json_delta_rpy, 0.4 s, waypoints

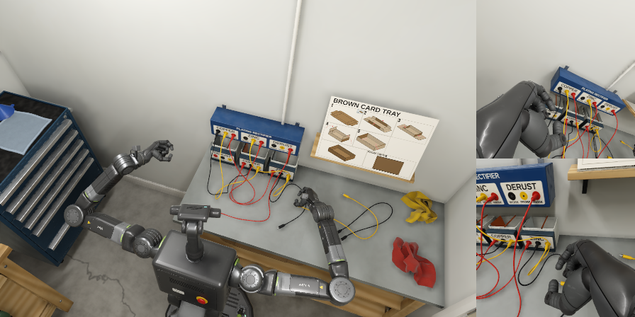R 499 -303 162, 8 64 -76, 99 -13 -1, 9, tips 17 29 106, 18 64 108, 6 43 74, -10 40 66, -22 39 59. L 426 259 372, 30 -85 -42, -94 -34 0, 10, tips 17 -29 106, 18 -65 108, 6 -43 74, -10 -40 66, -21 -39 59. Base. Camera -363 -320 1602, 56 20 -81, 32 -95 -1

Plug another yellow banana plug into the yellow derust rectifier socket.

{"right": {"position": {"x": 29.1, "y": -16.8, "z": -117.0}, "rotation": {"roll": -10.2, "pitch": 1.0, "yaw": 4.4}, "thumb": {"thumb_x": 0.0, "thumb_y": -0.1, "thumb_z": 0.0}, "index": {"index_x": 0.2, "index_y": 0.4, "index_z": -0.3}, "middle": {"middle_x": 0.0, "middle_y": 0.0, "middle_z": 0.1}, "ring": {"ring_x": 0.0, "ring_y": 0.0, "ring_z": -0.1}, "little": {"little_x": 0.2, "little_y": 0.0, "little_z": 0.0}}, "left": {"position": {"x": 0.4, "y": 0.0, "z": -0.2}, "rotation": {"roll": 0.0, "pitch": -0.1, "yaw": 0.0}, "thumb": {"thumb_x": 0.3, "thumb_y": 0.4, "thumb_z": -0.2}, "index": {"index_x": -0.4, "index_y": -0.1, "index_z": -0.1}, "middle": {"middle_x": -0.1, "middle_y": -0.2, "middle_z": 0.3}, "ring": {"ring_x": 0.0, "ring_y": -0.1, "ring_z": 0.0}, "little": {"little_x": 0.2, "little_y": 0.1, "little_z": 0.0}}}
